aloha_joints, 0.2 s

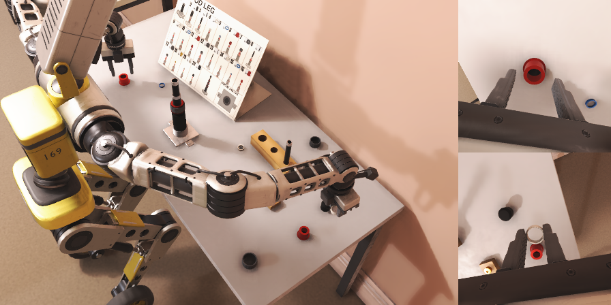R joints 109 64 -123 58 -74 72 -3, 498 -556 112, 15 -2 -99, -13 -99 0, 25. L joints 97 88 -112 132 -99 79 -68, 293 334 52, -1 0 -100, 92 -39 -1, 55. Torso joints 270. Base. Camera -117 -929 1186, 35 51 -78, 82 -57 0
[1.695, 1.530, -1.953, 2.299, -1.735, 1.384, -1.191, 0.50, 1.898, 1.125, -2.151, 1.016, -1.296, 1.254, -0.044, 0.23, 0.270, 0.000, 0.000, 0.000]

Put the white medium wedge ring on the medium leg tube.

[1.695, 1.530, -1.953, 2.299, -1.735, 1.385, -1.191, 0.50, 2.054, 1.186, -2.144, 1.245, -1.386, 1.369, 0.135, 0.14, 0.270, 0.000, 0.000, 0.000]
